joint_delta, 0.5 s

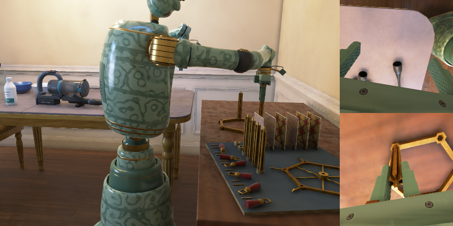R joints 92 4 -79 52 114 -114 104, 613 -46 133, 0 0 -100, -34 -94 0, 17. L joints 21 86 8 130 150 -136 63, 341 392 241, 1 0 -100, -50 -87 0, 110. Torso joints 274. Base. Camera -174 -1359 435, 23 94 -25, 97 -24 1

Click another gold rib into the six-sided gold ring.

R480495498487473525478483 L519507476497491515488500 B500500500
